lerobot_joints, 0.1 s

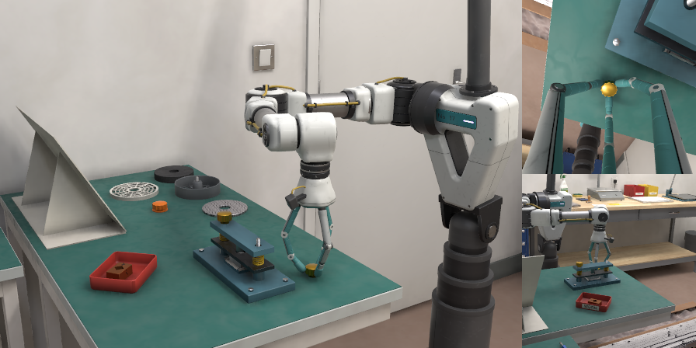R joints 99 21 -87 86 -89 93 -13, 552 22 19, 0 0 -100, -21 -98 0, 29, tips 0 -20 199, 18 10 199, -19 11 199. Torso joints 252. Camera 1344 970 607, -55 -78 -30, -82 57 -1
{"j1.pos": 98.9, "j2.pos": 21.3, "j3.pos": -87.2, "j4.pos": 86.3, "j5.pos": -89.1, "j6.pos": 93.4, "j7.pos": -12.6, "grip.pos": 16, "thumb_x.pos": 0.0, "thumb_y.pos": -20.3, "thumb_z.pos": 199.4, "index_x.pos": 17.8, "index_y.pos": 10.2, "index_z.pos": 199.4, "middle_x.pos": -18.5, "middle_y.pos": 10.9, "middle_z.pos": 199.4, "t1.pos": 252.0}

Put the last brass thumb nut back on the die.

{"j1.pos": 99.0, "j2.pos": 21.3, "j3.pos": -87.2, "j4.pos": 86.3, "j5.pos": -89.0, "j6.pos": 93.5, "j7.pos": -12.5, "grip.pos": 6, "thumb_x.pos": 0.0, "thumb_y.pos": -3.3, "thumb_z.pos": 193.9, "index_x.pos": -1.3, "index_y.pos": -0.8, "index_z.pos": 191.9, "middle_x.pos": 1.5, "middle_y.pos": -0.6, "middle_z.pos": 191.9, "t1.pos": 252.1}
